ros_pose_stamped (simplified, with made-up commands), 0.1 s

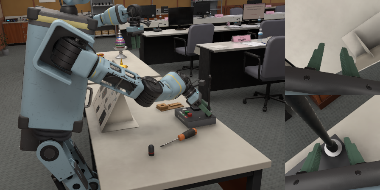R 658 -82 66, 62 -32 -71, -46 -89 0, 48. L 422 402 331, 1 0 -100, -76 -65 -1, 34. Base. Camera 28 -1245 608, 23 92 -33, 96 -26 -4
right_pose: {position: {x: 0.6580, y: -0.0817, z: 0.0656}, orientation: {x: 0.900, y: -0.220, z: 0.367, w: 0.087}}
right_gripper: {position: 0.0476}
left_pose: {position: {x: 0.4223, y: 0.4019, z: 0.3310}, orientation: {x: -0.907, y: 0.421, z: -0.006, w: 0.000}}
left_gripper: {position: 0.0339}
base: {forward: 0.0000, left: 0.0000, turn_left: 0.000}

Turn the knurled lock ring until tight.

right_pose: {position: {x: 0.6575, y: -0.0816, z: 0.0657}, orientation: {x: 0.925, y: -0.049, z: 0.377, w: 0.018}}
left_pose: {position: {x: 0.4222, y: 0.4019, z: 0.3312}, orientation: {x: -0.907, y: 0.421, z: -0.006, w: 0.001}}
base: {forward: -0.0002, left: 0.0001, turn_left: 0.000}
